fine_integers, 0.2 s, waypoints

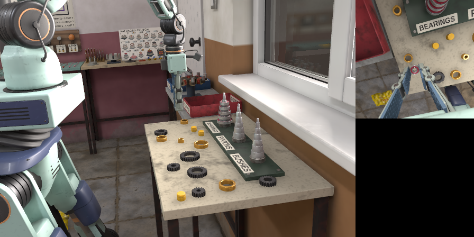R 375 362 883, 0 0 -100, 16 -99 0, 24. Base. Camera 386 -831 1206, -1 95 -30, 100 -1 -6
37451,36162,88289,-31289,-2490,32,2426,0,0,0

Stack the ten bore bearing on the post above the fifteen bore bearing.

41457,34453,91028,-31304,-2491,18,1285,11,7,0
